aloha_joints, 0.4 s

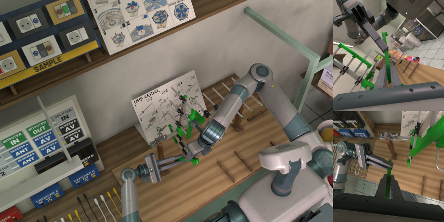R joints 106 9 -88 124 83 -78 -65, 451 117 328, 29 27 -92, 8 -96 -26, 14. L joints 27 41 -22 104 131 -76 -112, 499 133 278, -20 -98 -4, -69 17 -71, 12. Torso joints 752. Base. Camera -243 571 1666, 57 -30 -77, -53 -85 -6
[0.479, 0.713, -0.380, 1.816, 2.292, -1.323, -1.960, 0.09, 1.857, 0.158, -1.537, 2.158, 1.455, -1.357, -1.126, 0.11, 0.752, 0.000, 0.000, 0.000]

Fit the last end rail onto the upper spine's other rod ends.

[0.479, 0.713, -0.380, 1.816, 2.293, -1.324, -1.961, 0.00, 1.857, 0.157, -1.537, 2.158, 1.456, -1.357, -1.125, 0.25, 0.752, 0.000, 0.000, 0.000]
